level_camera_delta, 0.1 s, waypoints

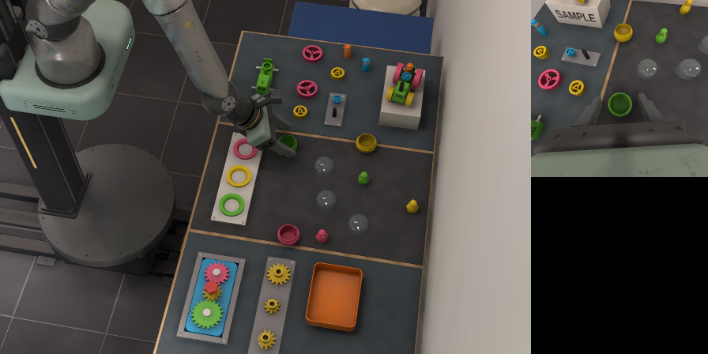R 15 1479 1042, 62 78 7, 12 0 -99, 66. Base. Camera 1514, -2 84 54, 100 2 0

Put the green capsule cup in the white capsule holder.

R500509500500500499500 B500500500
